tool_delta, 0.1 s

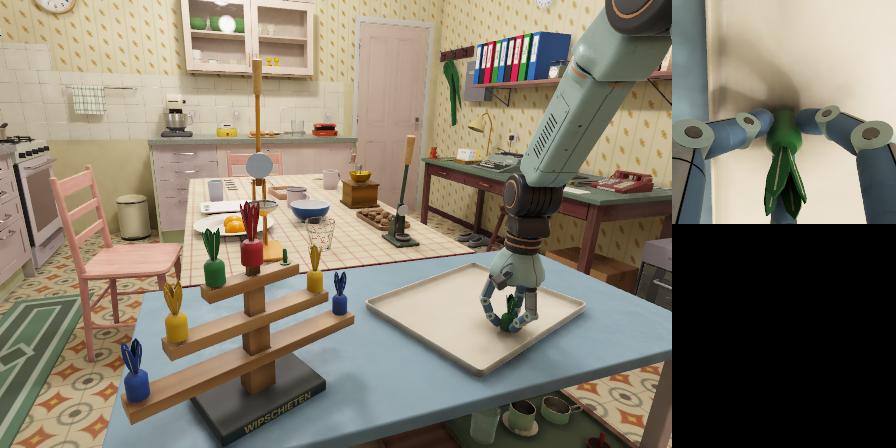R 339 391 675, -1 100 3, -30 -3 95, 20, tips 0 -17 146, 15 9 146, -17 9 146. Base. Camera 1177, 0 29 96, 100 -2 0

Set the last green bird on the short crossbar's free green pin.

R507501476497499496484t500513494i482489489m518491490
